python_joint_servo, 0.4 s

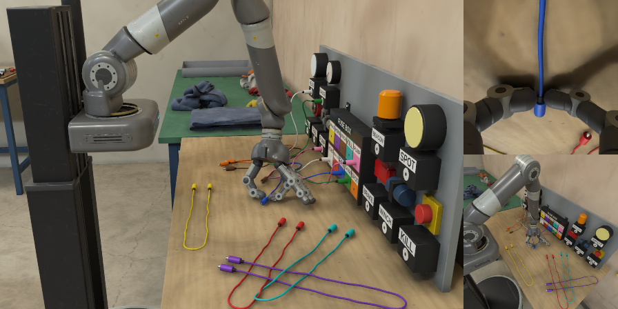R joints 6 47 19 118 -65 47 73, 473 5 5, -11 -31 -94, 88 -47 5, 7, tips 0 -17 157, 30 125 157, 0 14 160, -30 124 157. Torso joints 797. Base. Camera 294 -1254 573, 6 95 -32, 100 -7 -1
arm.servo_j([0.096, 0.816, 0.336, 2.062, -1.128, 0.812, 1.274])
arm.gripper.move(0.007)
arm.move_thumb(0.000, -0.017, 0.157)
arm.move_index(0.030, 0.125, 0.157)
arm.move_middle(0.000, 0.014, 0.160)
arm.move_ring(-0.030, 0.124, 0.157)
torso.move(0.797)
base.move(0.000, 0.000, 0.000)

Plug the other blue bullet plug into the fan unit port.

arm.servo_j([0.093, 0.818, 0.332, 2.061, -1.132, 0.810, 1.280])
arm.gripper.move(0.000)
arm.move_thumb(0.000, -0.011, 0.153)
arm.move_index(0.030, 0.118, 0.162)
arm.move_middle(0.000, 0.002, 0.153)
arm.move_ring(-0.030, 0.118, 0.162)
